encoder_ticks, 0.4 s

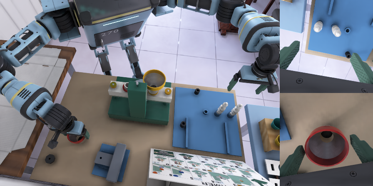R joints 120 61 -98 100 88 -81 70, 520 -357 82, 0 0 -100, -51 -86 0, 93. L joints 131 38 -91 56 94 -97 -12, 656 363 229, 2 -1 -100, -50 -86 0, 104. Torso joints 335. Base. Camera 859 -180 871, -47 18 -86, 38 93 -1
3417,2737,937,3181,3047,1127,2844,93,3541,2477,1015,2682,3112,944,1912,104,335,0,0,2048

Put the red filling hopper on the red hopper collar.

3419,2738,940,3183,3047,1124,2845,68,3542,2478,1015,2683,3112,943,1913,104,335,0,0,2048
